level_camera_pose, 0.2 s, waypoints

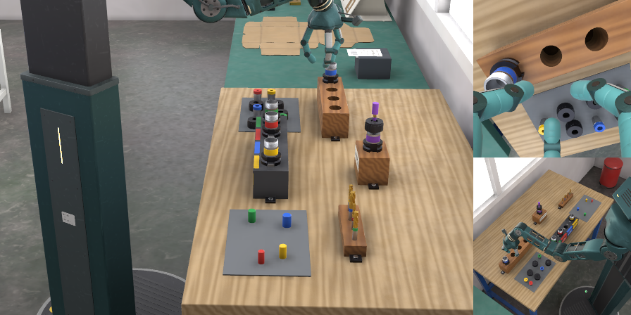R 237 690 2121, -1 100 -1, -80 -1 -60, 43, tips 0 -30 152, 26 15 152, -26 15 152. Base. Camera 849, 0 42 91, 100 1 0
R559673780499600499420499440043t500500500i500500500m500500500 B500500500

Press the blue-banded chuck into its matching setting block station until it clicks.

R566674795500600500420500440044m501499499
